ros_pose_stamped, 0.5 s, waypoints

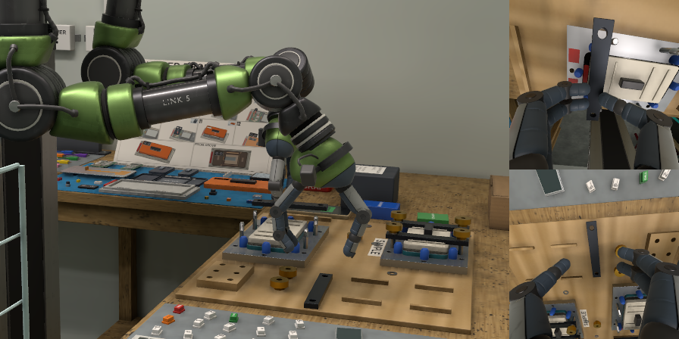R 478 -126 83, 0 -1 -100, -100 -2 0, 67, tips 0 -44 143, 12 41 143, -12 40 142. L 356 158 68, 0 1 -100, 4 -100 -1, 10, tips 0 14 129, 12 -14 131, -12 -14 131. Base. Camera 669 -1224 411, -25 95 -20, 97 26 3
right_pose: {position: {x: 0.4782, y: -0.1262, z: 0.0832}, orientation: {x: 0.713, y: -0.702, z: 0.002, w: 0.003}}
right_gripper: {position: 0.0669}
right_thumb: {thumb_x: 0.0000, thumb_y: -0.0437, thumb_z: 0.1432}
right_index: {index_x: 0.0115, index_y: 0.0408, index_z: 0.1429}
right_middle: {middle_x: -0.0115, middle_y: 0.0398, middle_z: 0.1419}
left_pose: {position: {x: 0.3561, y: 0.1577, z: 0.0684}, orientation: {x: -1.000, y: -0.021, z: 0.001, w: 0.004}}
left_gripper: {position: 0.0102}
left_thumb: {thumb_x: 0.0000, thumb_y: 0.0138, thumb_z: 0.1287}
left_index: {index_x: 0.0115, index_y: -0.0136, index_z: 0.1307}
left_middle: {middle_x: -0.0115, middle_y: -0.0135, middle_z: 0.1308}
base: {forward: 0.0000, left: 0.0000, turn_left: 0.000}

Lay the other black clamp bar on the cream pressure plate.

right_pose: {position: {x: 0.4782, y: -0.1262, z: 0.0579}, orientation: {x: 0.713, y: -0.701, z: 0.002, w: 0.002}}
right_gripper: {position: 0.0270}
right_thumb: {thumb_x: 0.0000, thumb_y: -0.0215, thumb_z: 0.1293}
right_index: {index_x: 0.0115, index_y: 0.0188, index_z: 0.1303}
right_middle: {middle_x: -0.0115, middle_y: 0.0191, middle_z: 0.1301}
left_pose: {position: {x: 0.3526, y: 0.1421, z: 0.0676}, orientation: {x: -1.000, y: 0.004, z: 0.001, w: -0.001}}
left_gripper: {position: 0.0000}
left_thumb: {thumb_x: 0.0000, thumb_y: 0.0038, thumb_z: 0.1226}
left_index: {index_x: 0.0115, index_y: -0.0046, index_z: 0.1258}
left_middle: {middle_x: -0.0115, middle_y: -0.0046, middle_z: 0.1259}
base: {forward: 0.0001, left: -0.0001, turn_left: 0.000}
